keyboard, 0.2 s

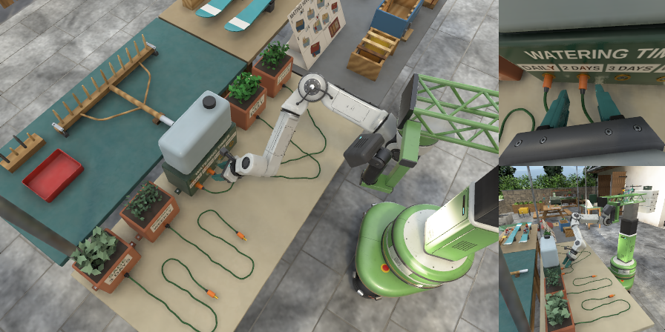R -123 1304 681, -62 74 26, 38 0 93, 48. Base. Camera 1386, 0 88 48, 100 0 0

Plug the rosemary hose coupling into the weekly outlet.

> d20 r9 s4 q15 j1
